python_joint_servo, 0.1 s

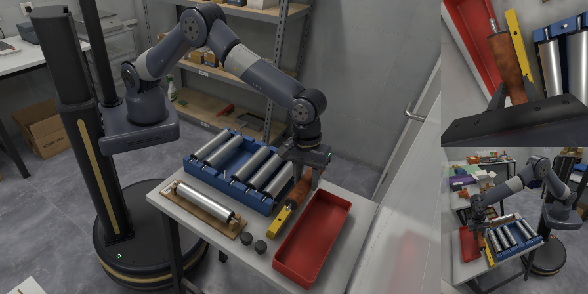R joints 60 59 48 0 62 89, 382 -569 885, 9 -17 -98, -50 84 -19, 37. Torso joints 460. Base. Camera -48 -989 1430, 31 73 -61, 93 -38 1
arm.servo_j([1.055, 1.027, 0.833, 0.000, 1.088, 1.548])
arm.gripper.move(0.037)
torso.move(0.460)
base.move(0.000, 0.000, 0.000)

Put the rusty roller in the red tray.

arm.servo_j([1.064, 1.172, 0.600, 0.004, 1.141, 1.539])
arm.gripper.move(0.000)
